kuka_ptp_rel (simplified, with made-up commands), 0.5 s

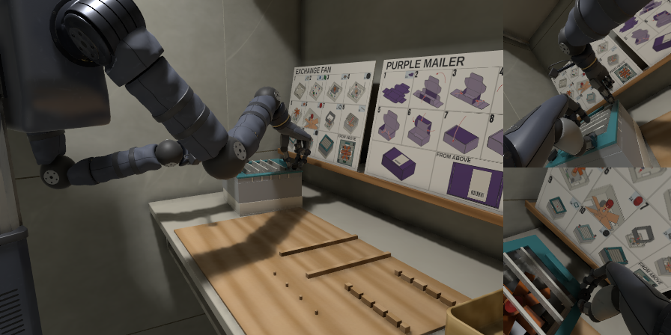R joints 35 12 -24 85 3 -83 36, 647 -182 941, 0 1 -100, 97 -25 0, 18, tips 15 31 124, 24 64 126, 6 64 125, -10 40 61, -21 39 55. L joints 6 1 -47 99 -56 -36 60, 524 -82 945, 70 -21 -69, -66 19 -73, 11, tips 16 -29 124, 15 -66 125, 6 -44 74, -10 -40 66, -21 -40 59. Torso joints 785. Base. Camera -275 -886 1189, 71 67 -22, 69 -73 -3

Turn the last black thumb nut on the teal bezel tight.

R: PTP_REL {A1 1.55, A2 8.09, A3 -0.91, A4 -1.56, A5 26.11, A6 10.28, A7 -30.15}
R: GRIP(25.1)
R: SET_thumb({thumb_x -0.1, thumb_y -6.1, thumb_z 0.7})
R: SET_index({index_x 0.6, index_y 7.3, index_z 0.7})
R: SET_middle({middle_x 0.1, middle_y 4.7, middle_z 0.7})
R: SET_ring({ring_x 0.0, ring_y -0.1, ring_z 1.0})
R: SET_little({little_x -0.6, little_y -0.4, little_z 1.0})
L: PTP_REL {A1 0.03, A2 0.09, A3 0.08, A4 0.01, A5 0.11, A6 0.08, A7 0.05}
L: GRIP(30.2)
